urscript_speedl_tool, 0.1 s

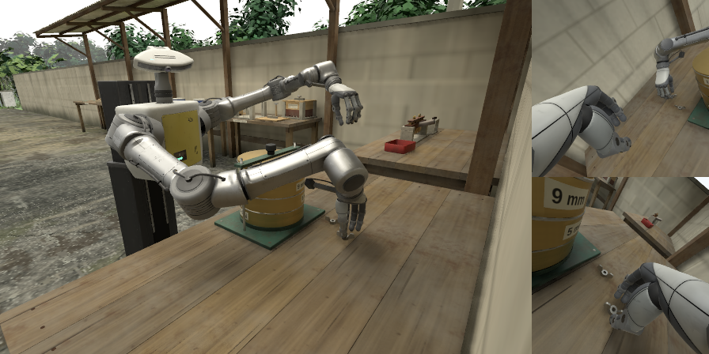R 216 394 697, 2 100 2, 50 -2 87, 30, tips 15 28 134, 25 73 135, 7 74 135, -11 75 131. L 287 142 1040, 11 97 -22, -43 25 87, 30, tips 15 -28 134, 25 -74 136, 7 -73 135, -11 -74 132. Base. Camera 424, -1 32 95, 100 2 0

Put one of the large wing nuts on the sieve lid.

speedl(in_tool([0.001, -0.001, 0.028, 0.00, 0.00, 0.00]), a=5) # right
rq_move(181) # right
set_thumb([0.000, 0.000, 0.000]) # right
set_index([0.000, 0.000, 0.000]) # right
set_middle([0.000, 0.000, 0.000]) # right
set_ring([0.000, 0.000, 0.000]) # right
speedl(in_tool([0.000, 0.000, 0.000, 0.00, 0.00, 0.00]), a=5) # left
rq_move(182) # left
set_thumb([0.000, 0.000, 0.000]) # left
set_index([0.000, 0.000, 0.000]) # left
set_middle([0.000, 0.000, 0.000]) # left
set_ring([0.000, 0.000, 0.000]) # left
set_base([0.000, 0.000, 0.00])
